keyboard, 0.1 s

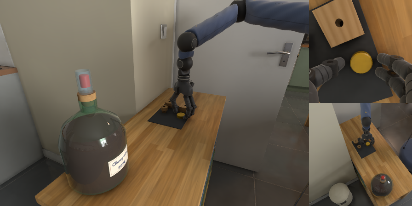R 145 422 823, 0 100 -1, 62 0 -78, 61, tips 0 -42 177, 15 42 178, -15 41 178. Base. Camera 1171, 0 41 91, 100 0 0

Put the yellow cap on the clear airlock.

-
